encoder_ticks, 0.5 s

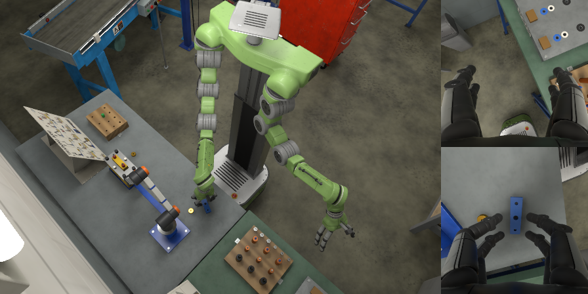R joints -42 23 28 48 136 125 18, 474 152 70, 0 -1 -100, -94 35 0, 39, tips 19 -27 147, 18 28 147, -18 27 147, -18 -27 147. L joints 70 -7 78 52 36 -112 121, 269 720 260, 17 47 -87, 91 -42 -5, 126, tips 18 74 147, 18 -74 147, -18 -74 147, -18 74 147. Torso joints 753. Base. Camera 845 541 1505, -39 -32 -86, -68 73 4
1573,2312,2367,2599,3595,3467,2257,39,19,-27,147,18,28,147,-18,27,147,-18,-27,147,2845,1963,2931,2638,2463,772,3426,126,18,74,147,18,-74,147,-18,-74,147,-18,74,147,753,0,0,2048

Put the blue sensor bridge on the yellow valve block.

1566,2336,2307,2591,3644,3389,2344,39,19,-26,146,18,27,147,-18,27,147,-18,-27,147,2846,1964,2930,2638,2464,772,3426,126,18,74,147,18,-74,147,-18,-74,147,-18,74,147,753,0,0,2048
